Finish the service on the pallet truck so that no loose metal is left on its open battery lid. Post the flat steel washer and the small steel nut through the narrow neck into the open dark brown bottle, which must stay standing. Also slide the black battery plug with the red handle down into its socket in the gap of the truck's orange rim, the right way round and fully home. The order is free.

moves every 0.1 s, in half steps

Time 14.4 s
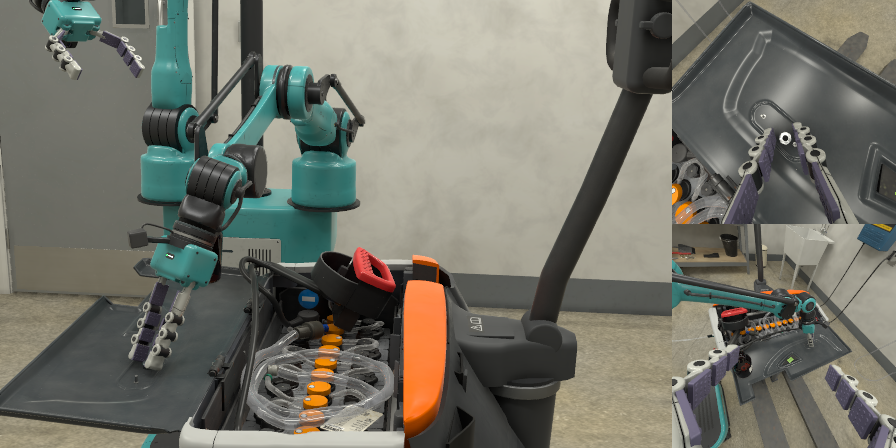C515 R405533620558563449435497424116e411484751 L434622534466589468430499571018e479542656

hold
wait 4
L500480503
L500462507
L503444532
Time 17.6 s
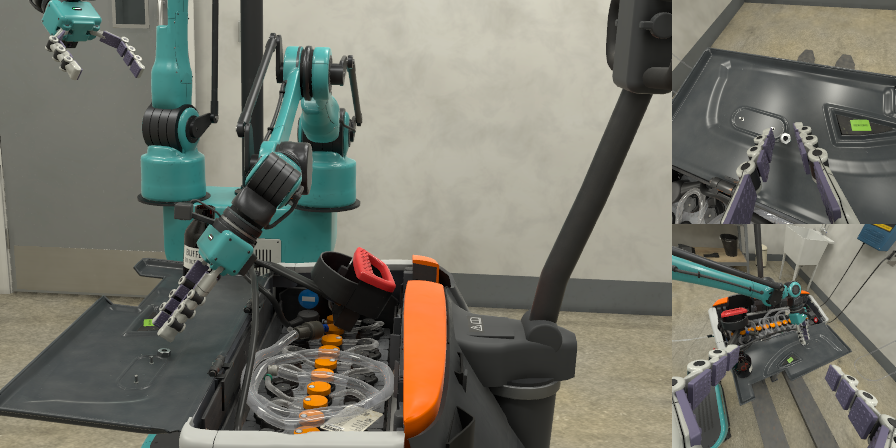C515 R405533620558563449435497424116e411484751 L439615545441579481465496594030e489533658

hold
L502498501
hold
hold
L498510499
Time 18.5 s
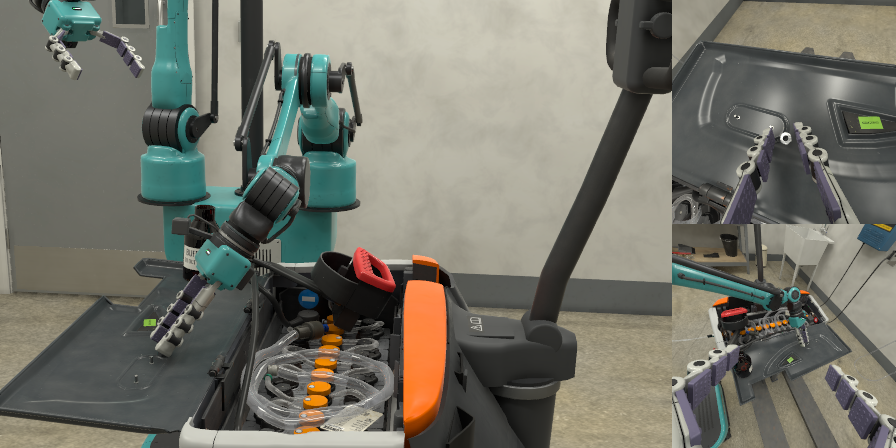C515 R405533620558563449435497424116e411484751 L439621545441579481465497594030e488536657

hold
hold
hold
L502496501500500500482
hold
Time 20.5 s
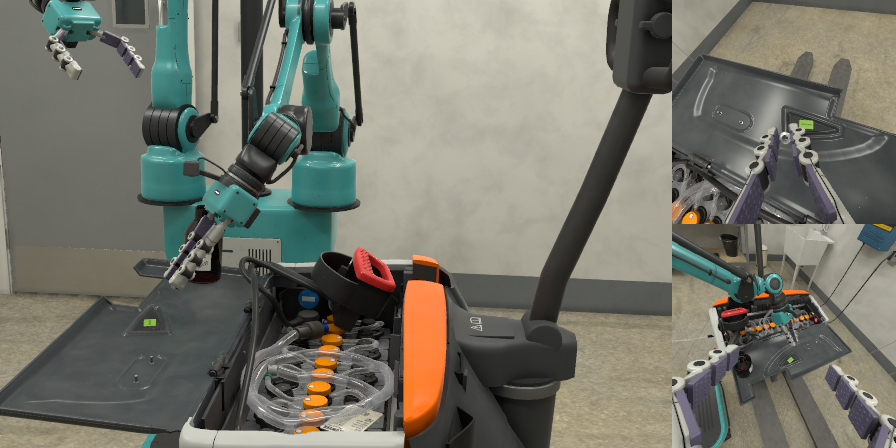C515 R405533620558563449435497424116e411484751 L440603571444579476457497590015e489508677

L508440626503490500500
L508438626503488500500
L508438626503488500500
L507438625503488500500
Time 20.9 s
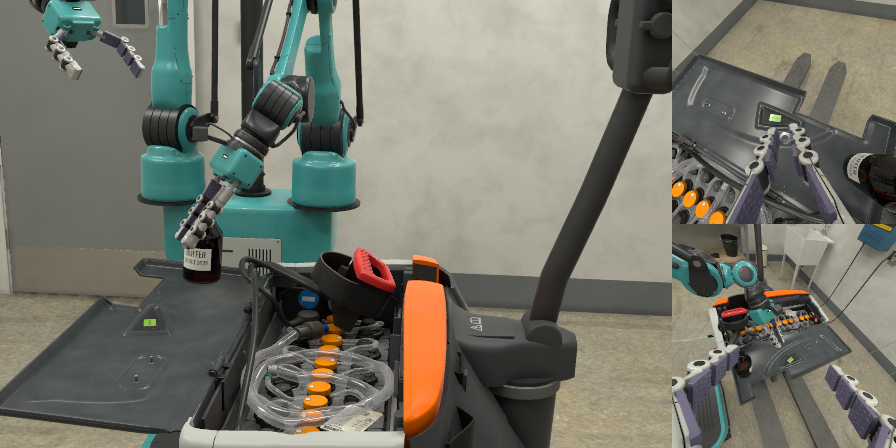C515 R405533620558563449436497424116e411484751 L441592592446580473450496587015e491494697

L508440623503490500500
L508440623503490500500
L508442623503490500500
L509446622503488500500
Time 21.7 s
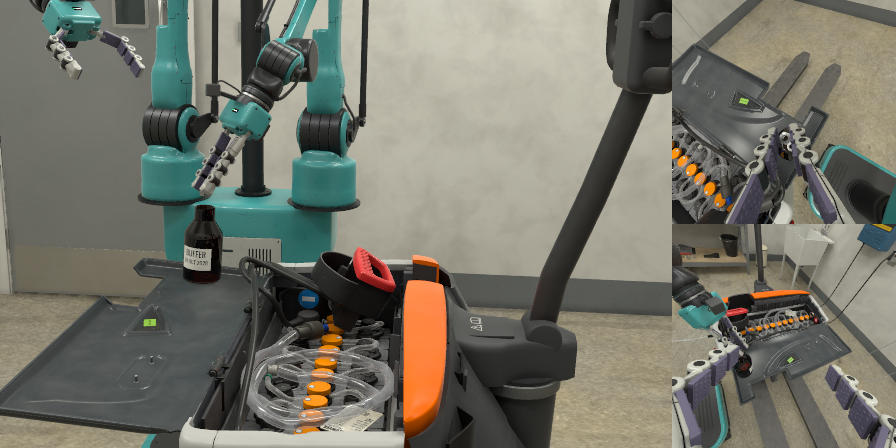C515 R405532620558563449435497424116e411484751 L444581627451581467440495580015e498484738

L502510514
L501502506
hold
hold
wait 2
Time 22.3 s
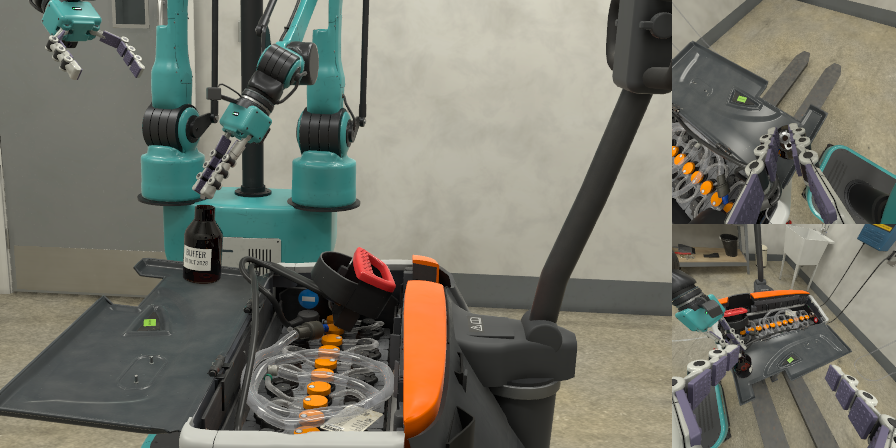C515 R405533620558563449435497424116e411484751 L444582628451581467439495579015e498484739

L502504501
L502512501
L500516503
L499516502501502498500
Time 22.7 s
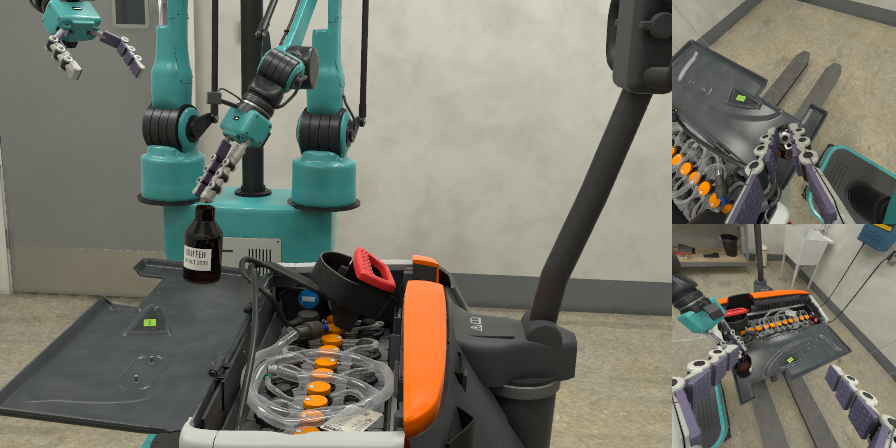C515 R405533620558563449435497424116e411484751 L444584628451581467439495579015e498484738

L499510502
L502504501500500500516
L500500503500500500500
hold
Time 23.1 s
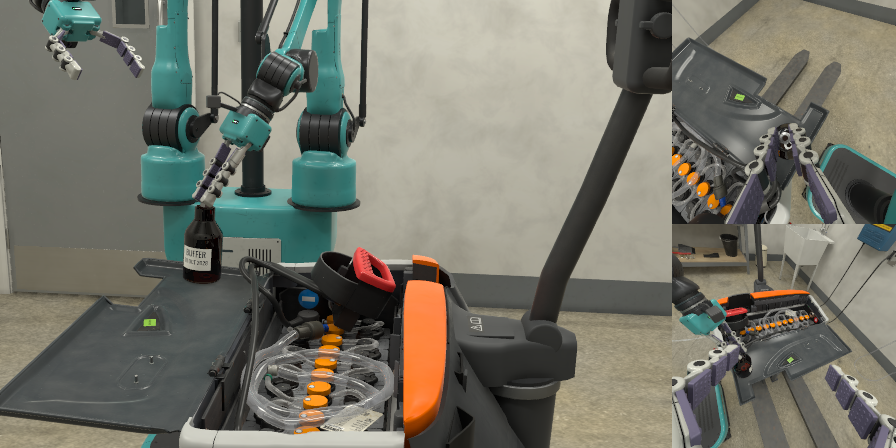C515 R405533620558563449435497424116e411484751 L443585628451581468440495580022e498484736

L500496503
hold
hold
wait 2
L510484500500494503500
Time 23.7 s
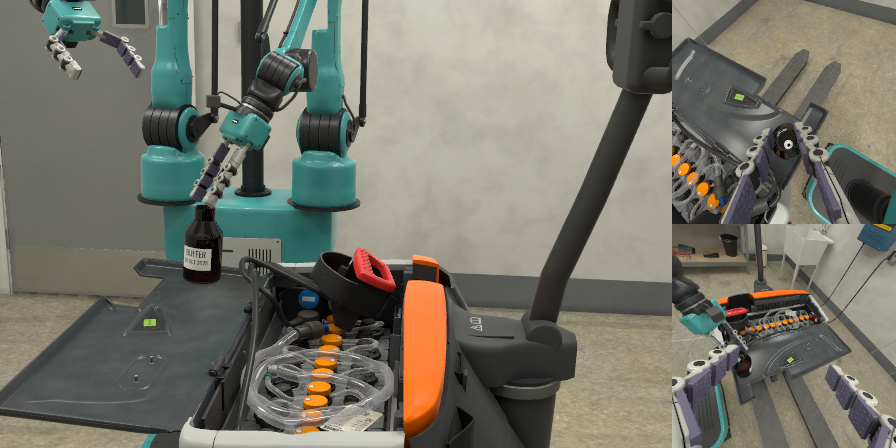C515 R405533620558563449435497424116e411484751 L443585628451581468440495580032e498484736

L520470497504488505505
L543460492507478510500
L567462487510470513500
L595482483511462516500
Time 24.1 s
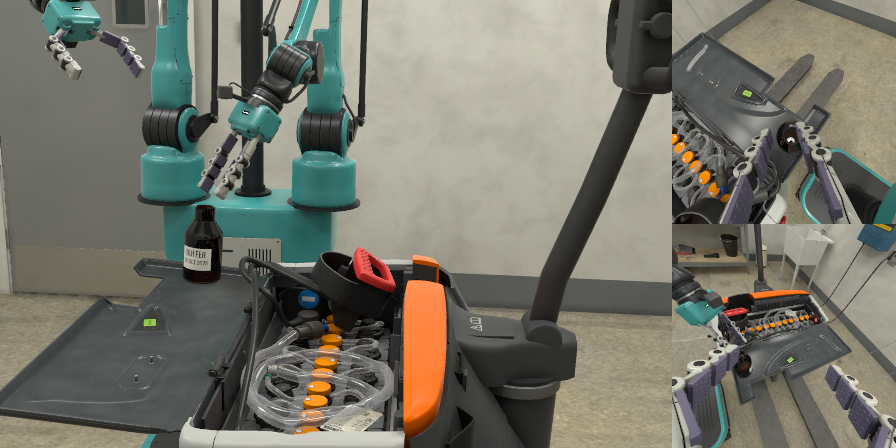C515 R405533620558563449435497424116e411484751 L449580627451580466432489573037e499484741

L614506480511460516500
L627526480512458517500
L631534478512458517500
L634538478512458517500
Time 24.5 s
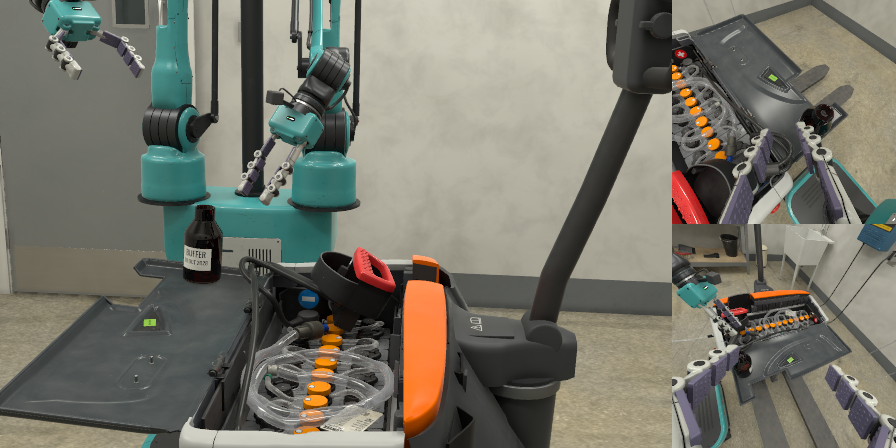C515 R405532620558563449435497424116e411484751 L470583623451578460419477553037e498484740

L634538478512458514500
L635538476512458514500
L635538476514458515500
L637538477514458515500
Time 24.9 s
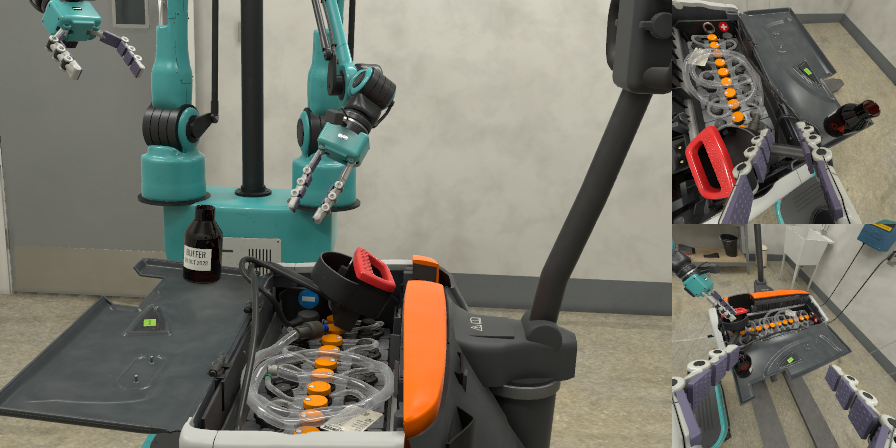C515 R405532620558563449435497424116e411484751 L492590619454576454411465531037e500484730

L634540478514458515500
L624542478512460514500
L608546476512462514500
L575546476510468510500
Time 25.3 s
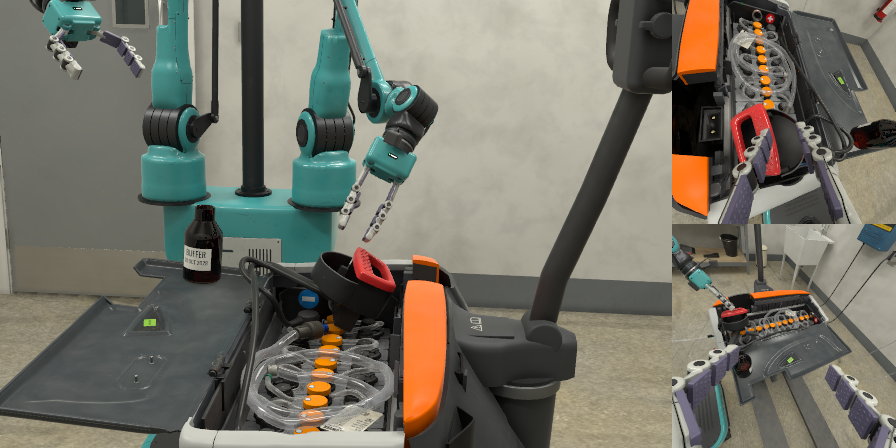C515 R405532620558563449435497424116e411484751 L513597615458575449411455507037e507486718

L542542481510476507500
L516528489505484504500
hold
hold
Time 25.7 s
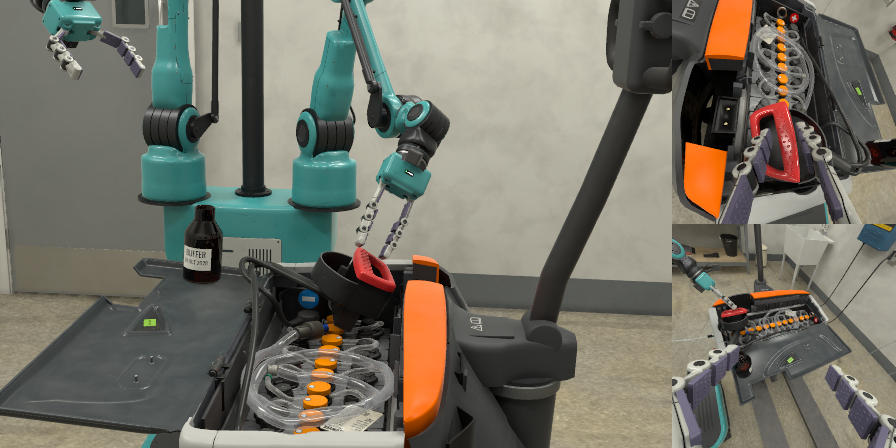C515 R405533620558563449435497424116e411484751 L519603612461575447413451495037e510488712

L500496500
hold
hold
hold
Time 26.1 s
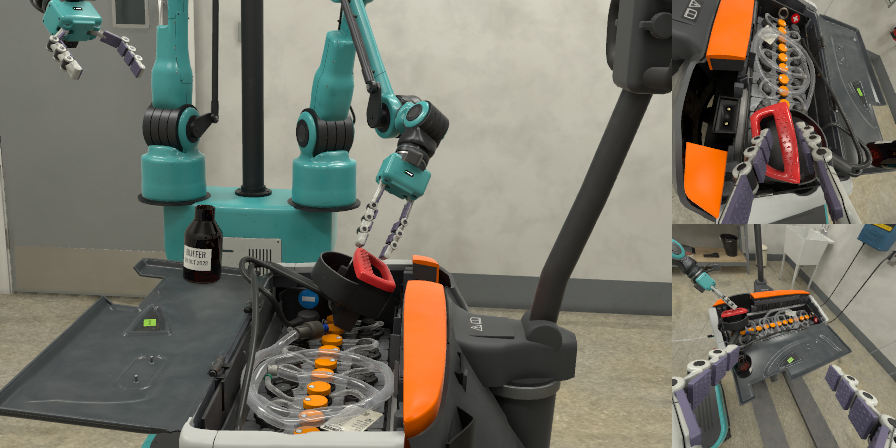C515 R405532620558563449435497424116e411484751 L519603612461576447413452495037e510488712

hold
L498498503
hold
hold
L499496502
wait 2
L494508498
L488520493500502500500
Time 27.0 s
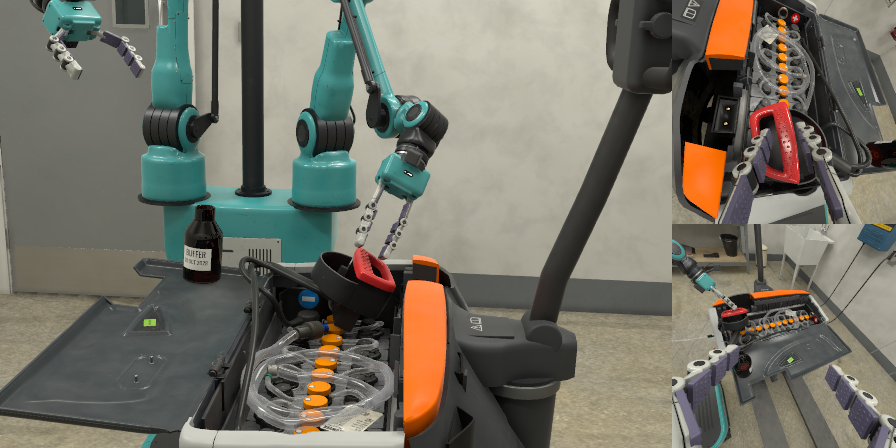C515 R405532620558563449435497424116e411484751 L518603612462576447413452495037e510488712

L478534489
L474544485
L471552486
L472554484
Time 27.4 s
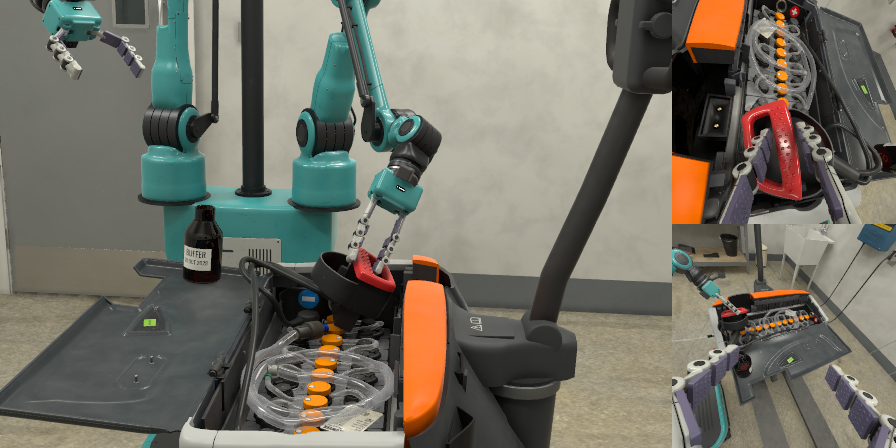C515 R405532620558563449435497424116e411484751 L514611610461575447413452495037e512491704

L473550482
L474544481
L479534482
L486524482
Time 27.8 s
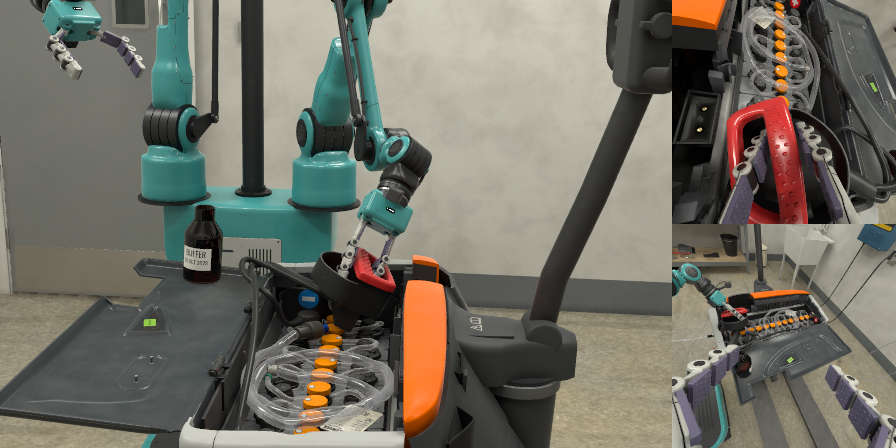C515 R405532620558563449435497424116e411484751 L510619606461575447413452495037e514496695

L491512488
hold
hold
hold
L502496501500500500463
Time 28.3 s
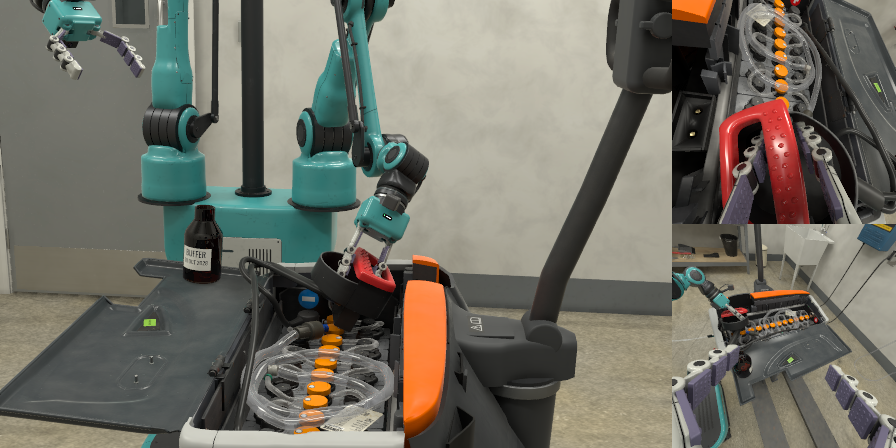C515 R405532620558563449435497424116e411484751 L509621605461576447413452495037e514497693

hold
hold
hold
hold
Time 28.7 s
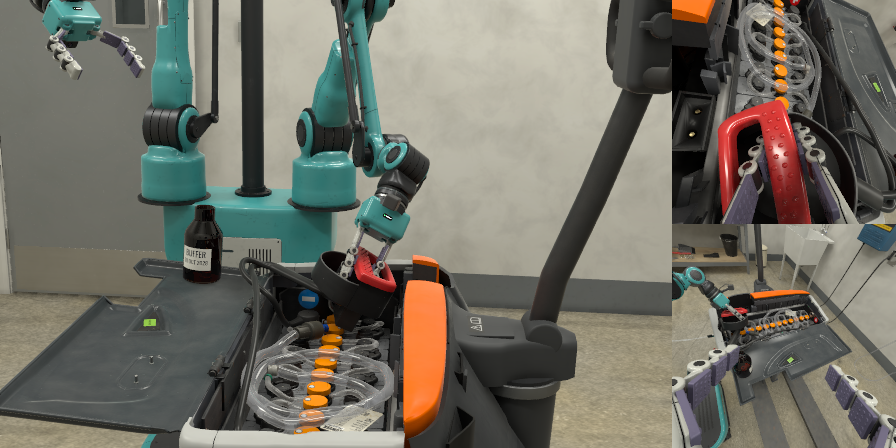C515 R405532620558563449435497424116e411484751 L509621605460575448413451496026e514498693

hold
hold
hold
L502486497499500494500
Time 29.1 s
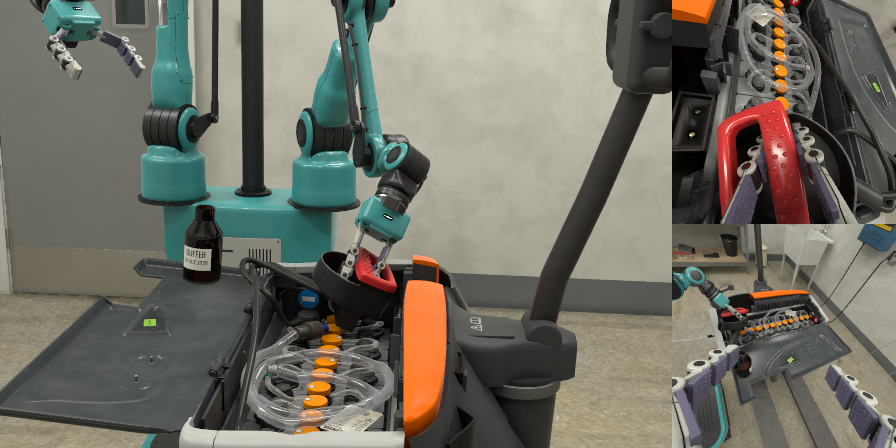C515 R405532620558563449435497424116e411484751 L509621605460575447413451496024e514498693

L506476492497502488500
L509466484494504481500
L511460478492504477500
L513462472491504476500
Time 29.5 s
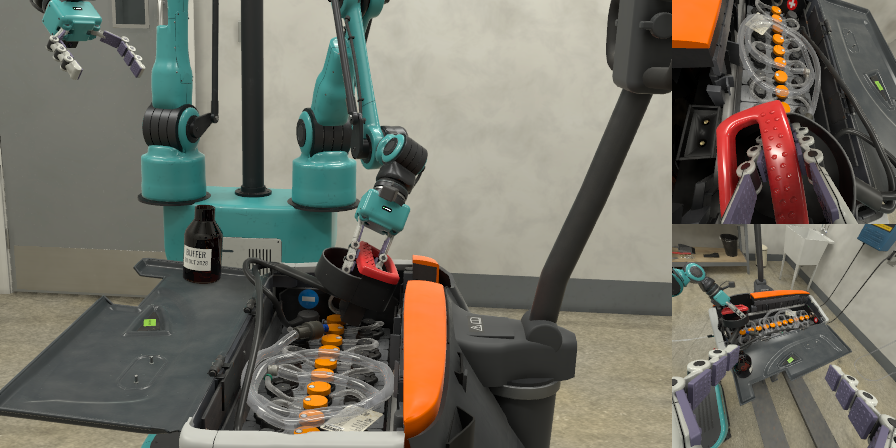C515 R405532620558563449435497424116e411484751 L510617602465577447409459500023e512495696

L517466468489502474500
L517472463486502475500
L520476463485500474500
L523480462486500472500
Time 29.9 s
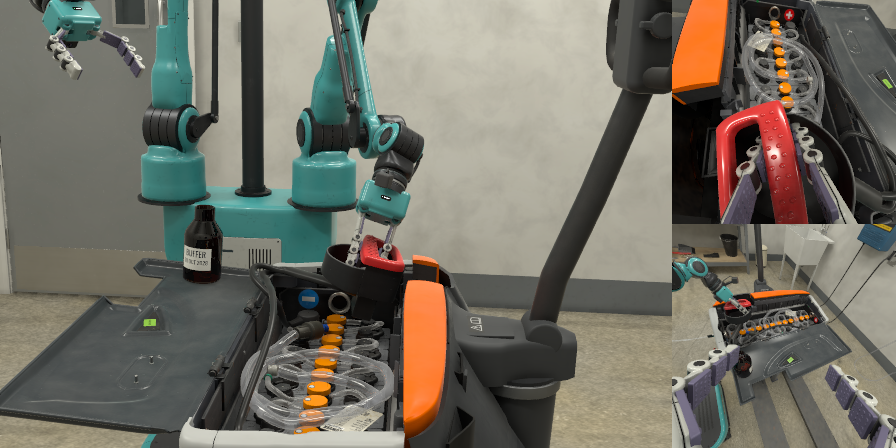C515 R405532620558563449435497424116e411484751 L512612597471578444405470507022e510493699

L526484462484498471500
L530486463484498471500
L535490463484496471500
L541492468485496474500
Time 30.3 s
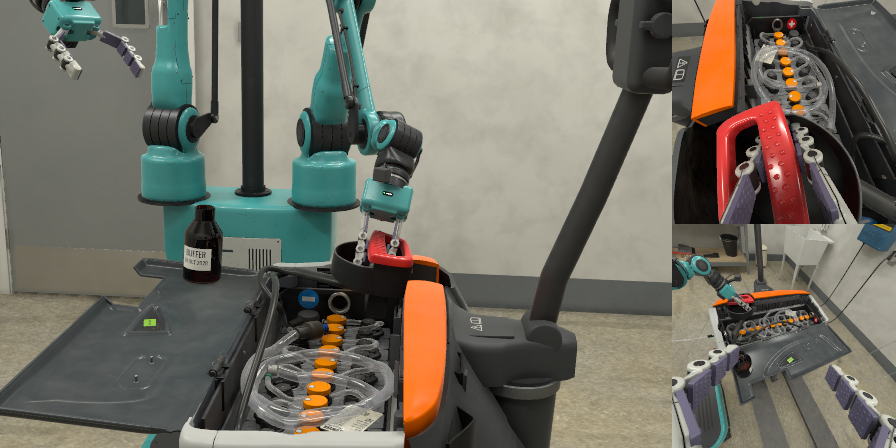C515 R405532620558563449435497424116e411484751 L516610592478577440402483513022e509493699

L549496471485496474500
L556500475483496472500
L560504477485496474500
L559506481485494474500
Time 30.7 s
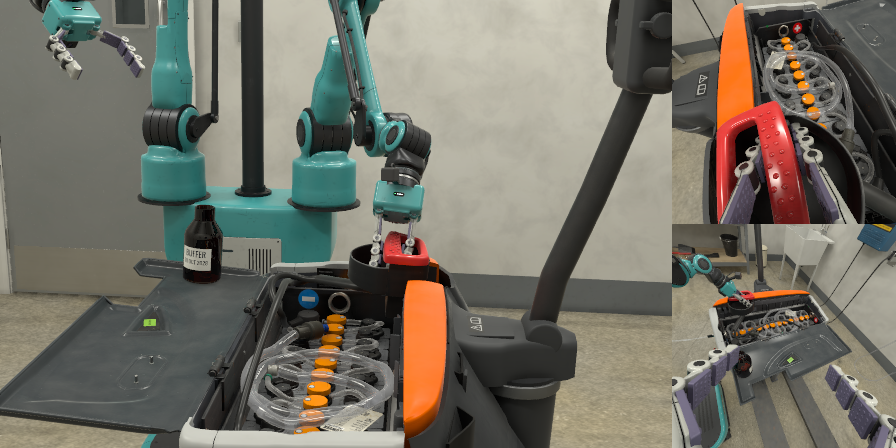C515 R405532620558563449435497424116e411484751 L523609588483575436402493518022e511494697

L555506483485492476500
L540506487
hold
L513502492
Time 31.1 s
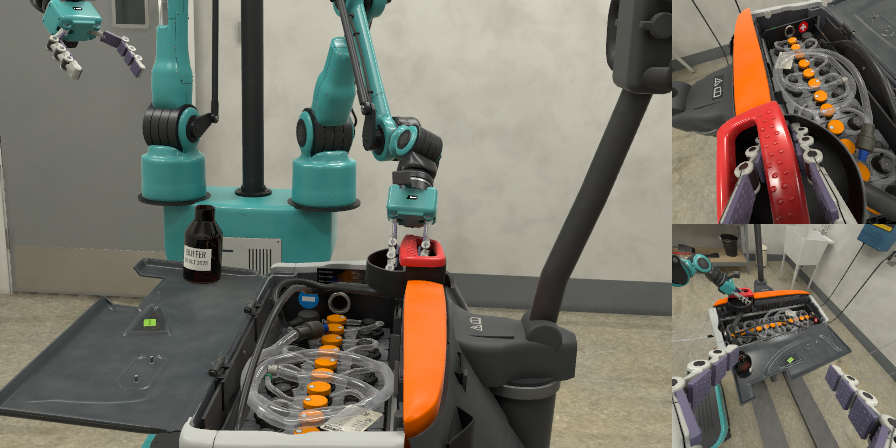C515 R405532620558563449435497424116e411484751 L529610587485574434402499520022e513495696

hold
hold
hold
hold
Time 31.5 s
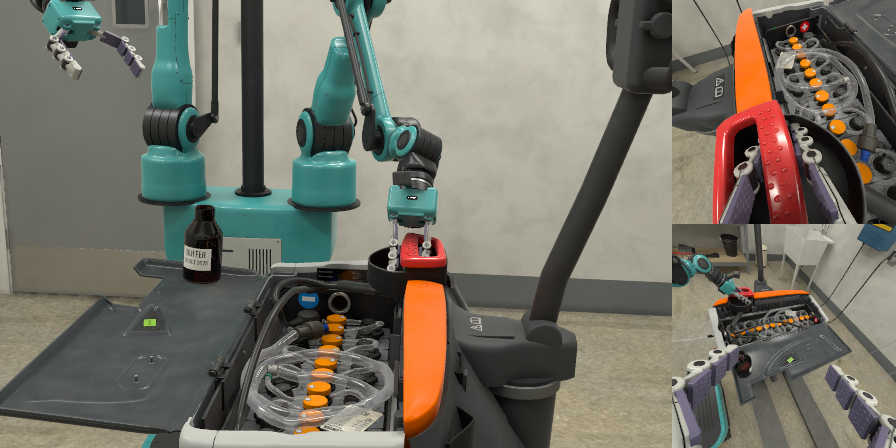C515 R405532620558563449435497424116e411484751 L530610587486574434402499519021e513496696

hold
L509504492490488490500
L512508491486490489500
L513512490483490490500
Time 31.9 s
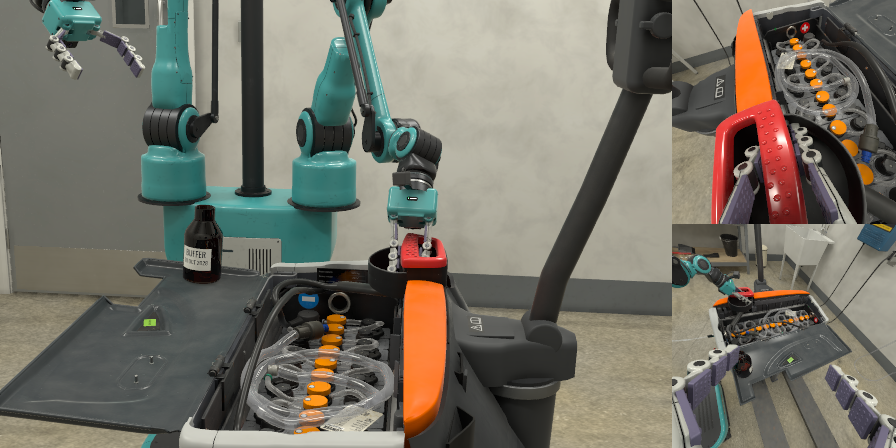C515 R405532620558563449435497424116e411484751 L530611586486572432402500519020e514496695

L514512491482490491500
hold
hold
hold
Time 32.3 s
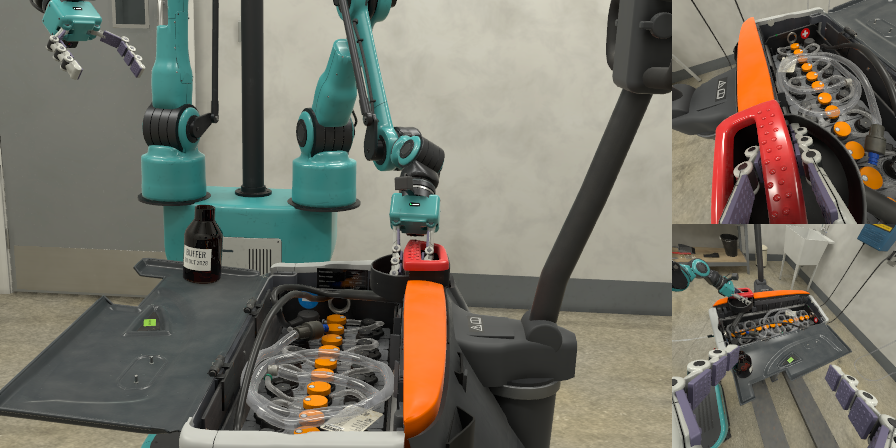C515 R405532620558563449435497424116e411484751 L531612586485569429402501521020e515497693

hold
L508504493492488491500
L506508492489488492500
L506512492
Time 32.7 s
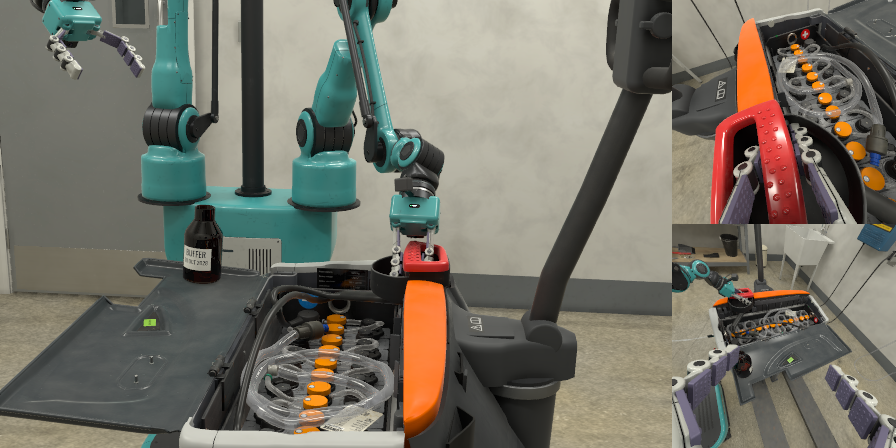C515 R405532620558563449435497424116e411484751 L531613586485568428402501521020e516498693

L508514493
L508516493
L508516493
L506516495
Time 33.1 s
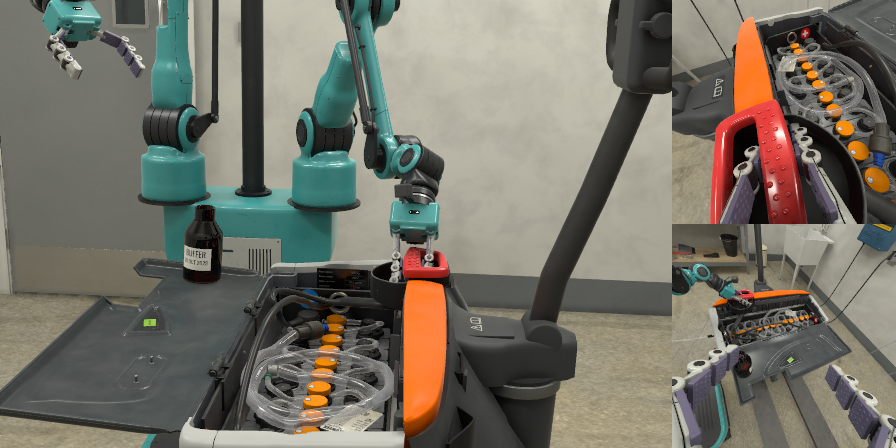C515 R405532620558563449435497424116e411484751 L531616586485567427402501521020e517499690

L508514493
L508516493
L508516493
L508516493493488492500
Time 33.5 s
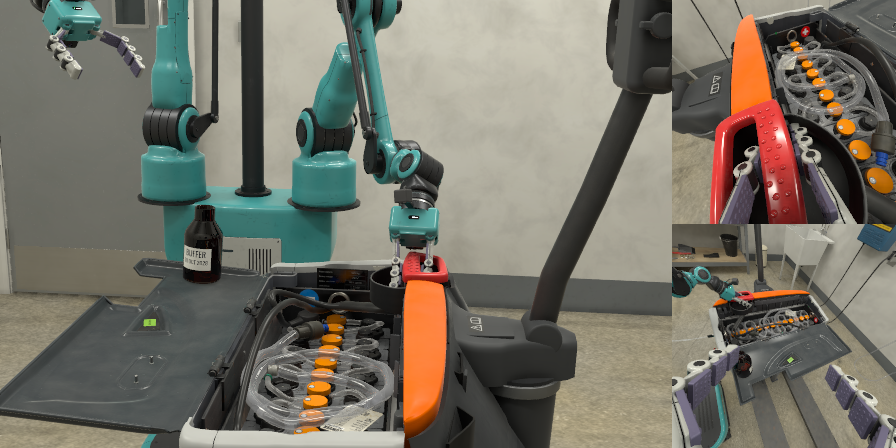C515 R405532621558563449435497424116e411484751 L531617586485566427402501520020e517501689

L508516493
L509518492
hold
hold
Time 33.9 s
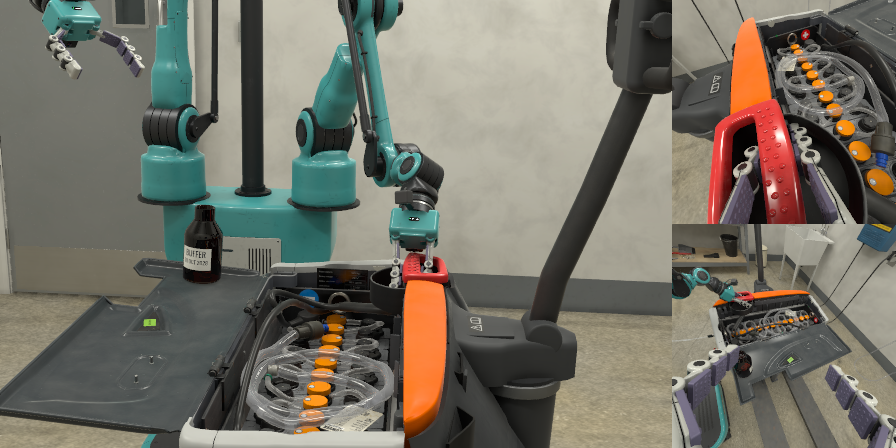C515 R405532621558563449435497424116e411484751 L530618586484565425402500520018e518502687

hold
L508512493500490490500
L506508495499492492500
L504504495499494494500
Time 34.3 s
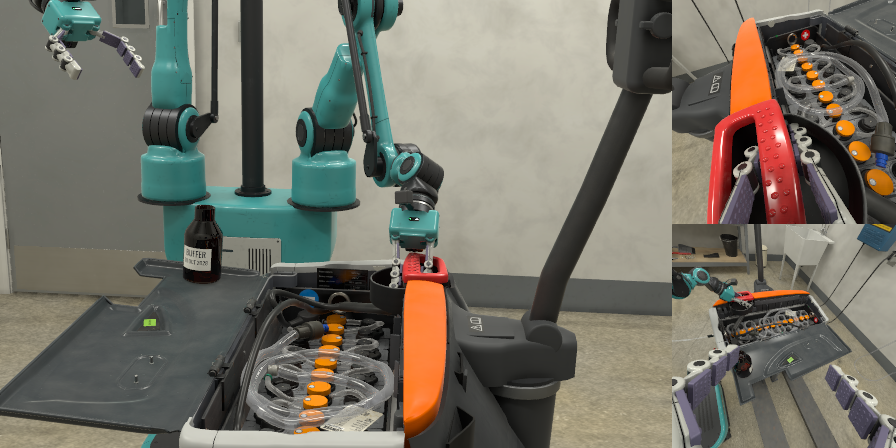C515 R405533620558563449435497424116e411484751 L530618586484565425402500520018e518502688

L502500497501496496500
L500498500500498497500
L499494502501500498500
hold
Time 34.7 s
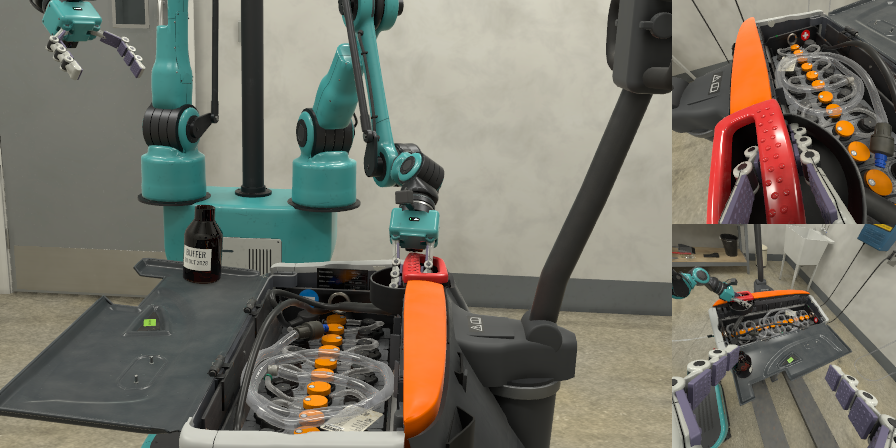C515 R405533620558563449435497424116e411484751 L530618586484565426402499520018e518501688

L499494502500502497500
hold
hold
hold
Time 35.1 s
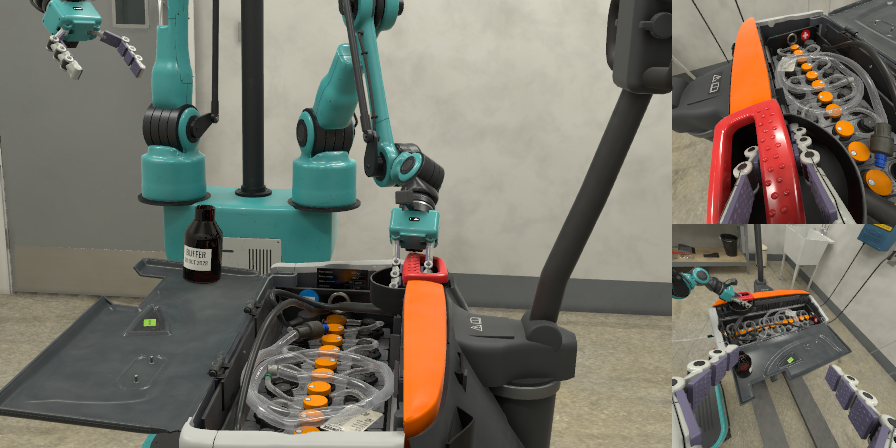C515 R405532620558563449435497424116e411484751 L530618586484565426402499520018e518501688

L502494501500498497510
L505494504500494497500
L508492503500492497500
L504494505500490497500
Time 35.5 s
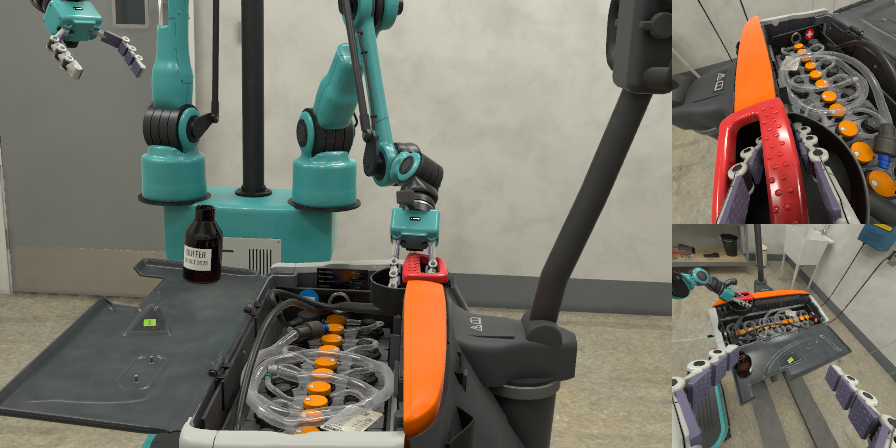C515 R405532620558563449435497424116e411484751 L532618586487565425401500517031e518501688

L504494505500490497500
L505494506500490500500
hold
L502494504
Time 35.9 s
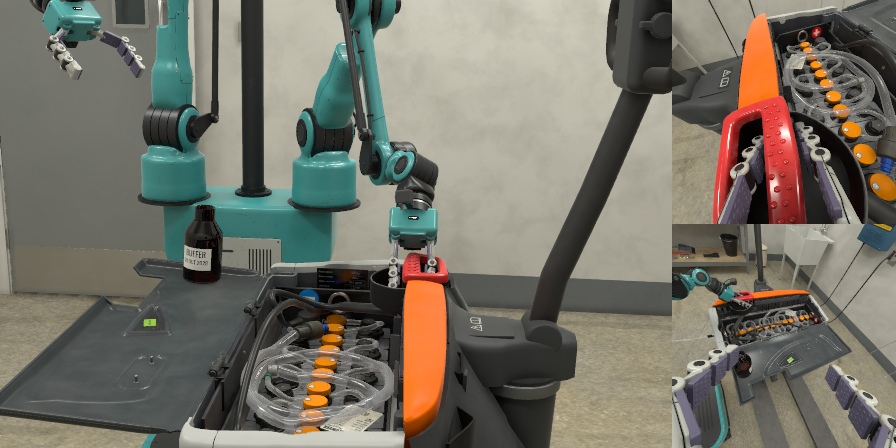C515 R405533620558563449435497424116e411484751 L532618587491565425401500512034e517501689

hold
hold
hold
L501480506498498499500
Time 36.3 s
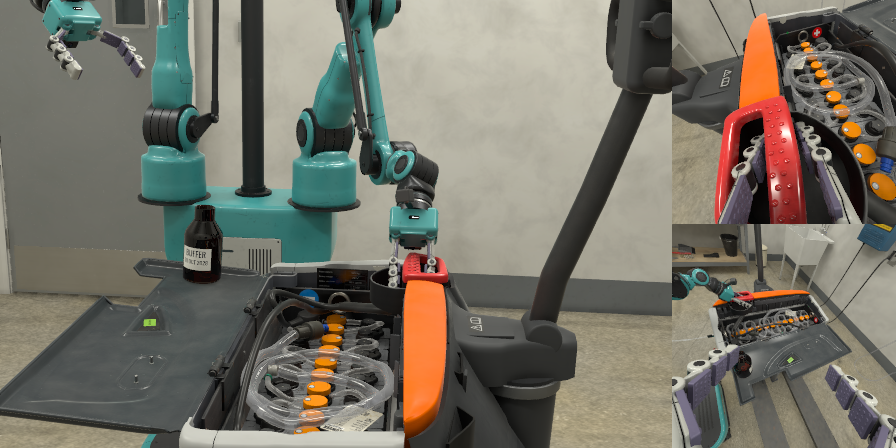C515 R405532620558563449435497424116e411484751 L532617587491565425401500512036e517500689

L503464512
L502442521
L502430527
L503422530
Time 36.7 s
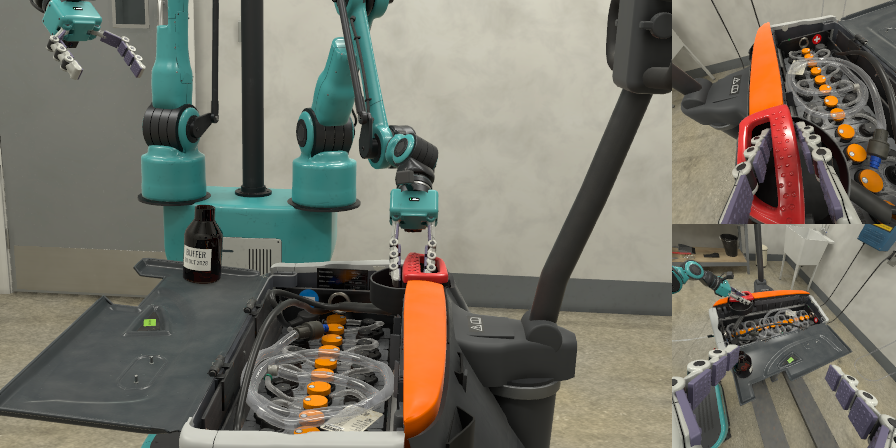C515 R405532620558563449435497424116e411484751 L533608590492565425401501511037e514496696

L501420528497500500500
L502420531
L503418537
L504416548
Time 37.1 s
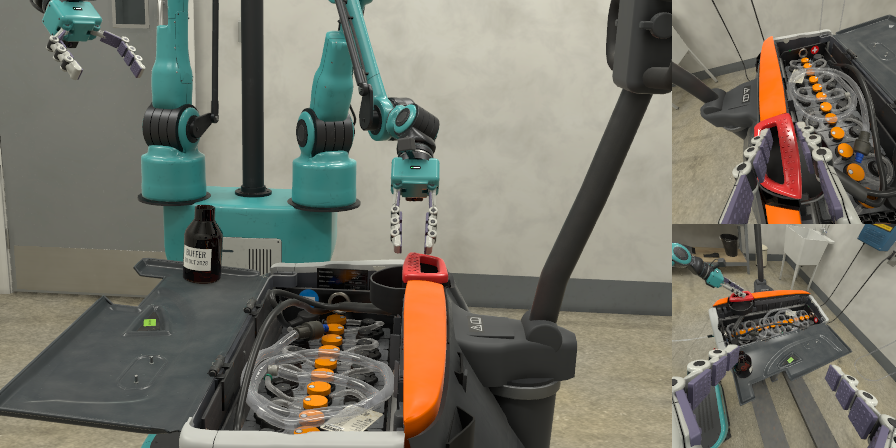C515 R405533620558563449435497424116e411484751 L533595595492565424401500511037e509489710

L504416558
L504428555
L503446542
L504468525
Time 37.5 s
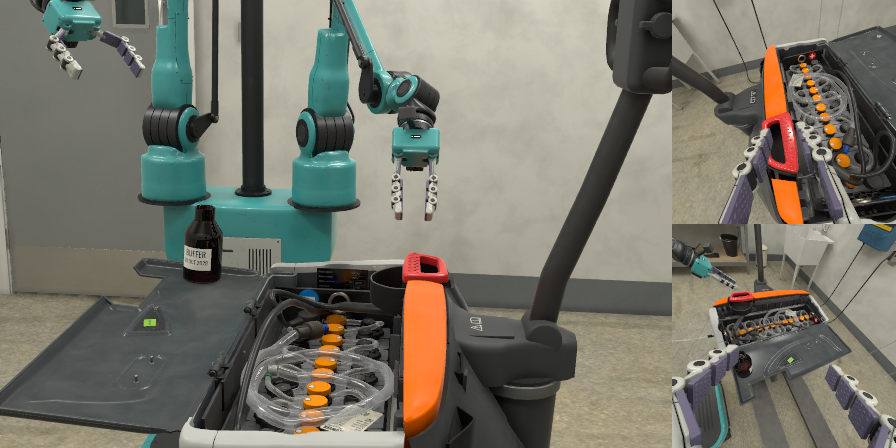C515 R405532620558563449435497424116e411484751 L534584603492565424401501511037e503485725

hold
hold
hold
hold
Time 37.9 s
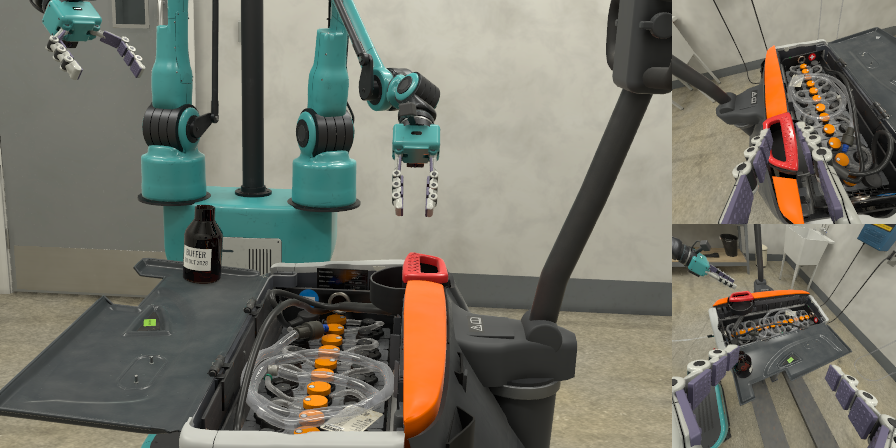C515 R405533620558563449435497424116e411484751 L534583604492564424401501511037e502484728

hold
hold
hold
hold
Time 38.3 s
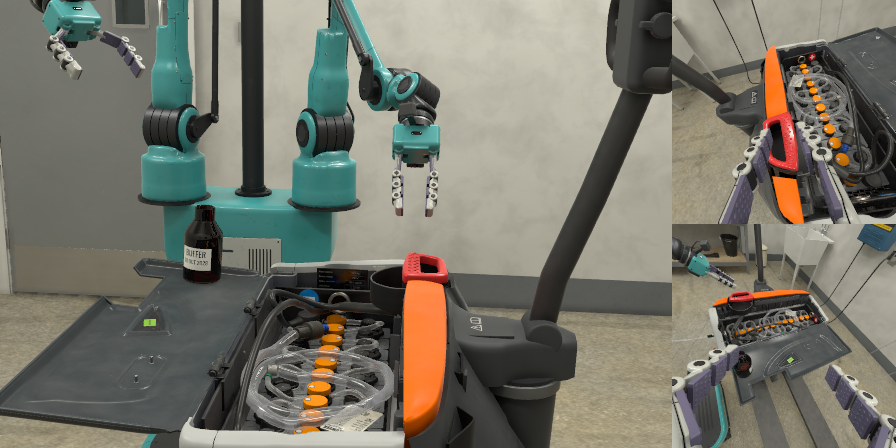C515 R405532620558563449435497424116e411484751 L534583604492564424401501511037e502484728

done
